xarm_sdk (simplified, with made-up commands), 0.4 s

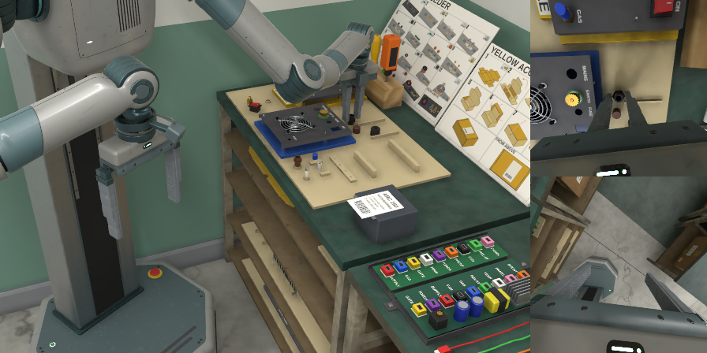R 467 -231 300, 0 0 -100, 0 -100 0, 128. L 305 711 40, 0 0 -100, 37 93 0, 30. Base. Camera 1230 -819 1027, -52 64 -57, 77 64 1
right.set_servo_cartesian([467.4, -231.5, 299.8, -180.0, 0.1, 0.0])
right.set_gripper_position(850)
left.set_servo_cartesian([304.6, 711.3, 40.1, -180.0, 0.3, 158.1])
left.set_gripper_position(200)
base.move(0.0, 0.0, 0.0)

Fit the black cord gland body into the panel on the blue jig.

right.set_servo_cartesian([467.4, -231.5, 299.7, -179.9, 0.1, 0.0])
left.set_servo_cartesian([305.3, 711.8, 43.1, -179.9, 0.2, 158.1])
left.set_gripper_position(1)
